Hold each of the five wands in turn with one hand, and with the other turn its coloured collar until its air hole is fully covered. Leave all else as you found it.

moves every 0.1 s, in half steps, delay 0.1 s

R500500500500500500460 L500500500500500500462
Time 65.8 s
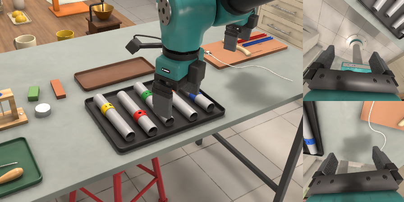C535 R574619505500600500560500580094 L518600396501600500560500580094

R496502494502502501460 L501500507501502498500
R490504487503504503460 L503502517502502496500
R482510472506506507464 L511504535501504492500
R470518454511510509500 L516504557502508486500
R460524437516514514500 L521506577503512479500
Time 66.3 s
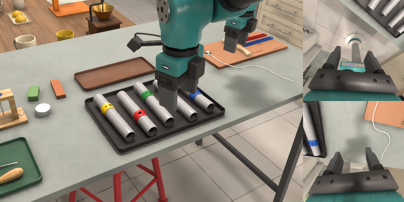C535 R571620501496600504563499578058 L519600401506600501562496578060

R454528425519516517500 L525508592504514476500
R451528424519518517500 L527508597505516474500
R453526424519518517500 L526508595504516476500
R454526427519518517500 L525506592506514476500
R454526427518516519500 L524506589506512476500
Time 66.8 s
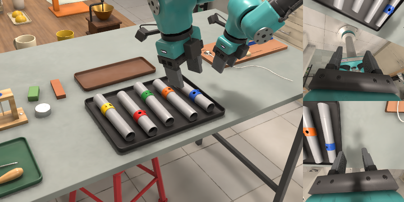C535 R558627480484596523575497566044 L526602427528596502570478568056

R455526428516516518500 L524506589504512476500
R459524434515514515500 L526506595504514476500
R464522443513512515500 L525508596506516476500
R473514462510510511500 L523508587506514476500
R484508477506506507500 L519506572504510480500
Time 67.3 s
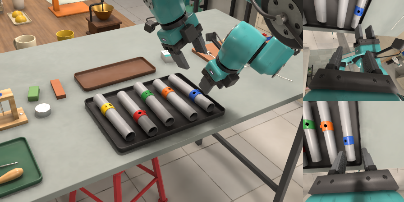C535 R547634463475589539584500555044 L533603452549587501571459557056

R493504490 L513502550502506486500
L509502530501504492500
hold
L501500503
hold
